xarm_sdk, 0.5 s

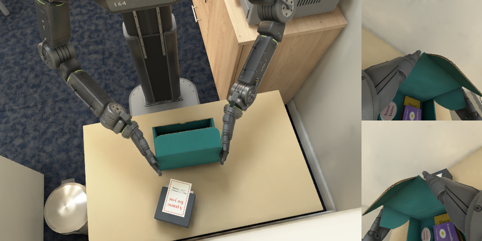R 467 -10 186, 16 98 -13, 94 -20 -28, 25, tips 48 87 62, 22 120 81, 3 129 86, -15 122 82, -34 102 73. L 468 128 184, 20 -97 -14, -93 -23 28, 25, tips 48 -87 62, 22 -121 81, 4 -128 85, -14 -122 82, -34 -103 71. Base. Camera 753 21 1051, -39 4 -92, 17 98 -3
right.set_servo_cartesian([467.4, -10.0, 186.2, -115.3, -71.8, 14.7])
right.set_gripper_position(265)
right.move_thumb(47.7, 87.1, 62.3)
right.move_index(22.2, 120.4, 81.4)
right.move_middle(3.4, 129.1, 85.8)
right.move_ring(-14.7, 121.7, 81.8)
right.move_little(-33.6, 102.2, 73.0)
left.set_servo_cartesian([467.8, 128.4, 184.3, 116.3, -71.9, -13.8])
left.set_gripper_position(261)
left.move_thumb(48.1, -87.2, 61.7)
left.move_index(22.5, -120.8, 81.0)
left.move_middle(3.5, -128.3, 85.5)
left.move_ring(-14.4, -121.9, 81.7)
left.move_little(-33.6, -103.5, 71.4)
base.move(0.0, 0.0, 0.0)

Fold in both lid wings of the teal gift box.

right.set_servo_cartesian([478.7, 8.1, 185.6, -111.9, -71.3, -6.1])
right.set_gripper_position(263)
right.move_thumb(45.8, 87.3, 62.9)
right.move_index(22.2, 120.3, 80.8)
right.move_middle(3.4, 129.2, 86.0)
right.move_ring(-14.9, 121.8, 81.6)
right.move_little(-33.5, 104.2, 70.0)
left.set_servo_cartesian([479.3, 111.8, 183.5, 112.3, -71.6, 6.9])
left.set_gripper_position(263)
left.move_thumb(45.4, -87.0, 63.7)
left.move_middle(3.5, -128.0, 86.2)
left.move_ring(-14.9, -121.5, 82.1)
left.move_little(-33.5, -103.2, 71.1)
base.move(0.1, 0.0, 0.0)
